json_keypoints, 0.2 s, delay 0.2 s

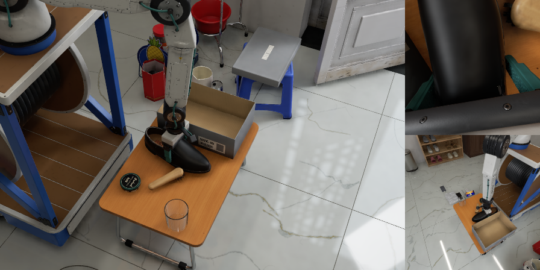R 620 149 311, 0 0 -100, -11 -99 0, 94. Camera 1188 -877 1749, -27 60 -76, 91 42 1
{"arm": {"points": [620.0, 149.1, 430.8, 625.9, 205.7, 310.7, 613.2, 92.4, 310.8]}}

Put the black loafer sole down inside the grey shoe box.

{"arm": {"points": [620.1, 149.7, 502.3, 625.7, 201.5, 382.3, 614.0, 98.1, 382.2]}}
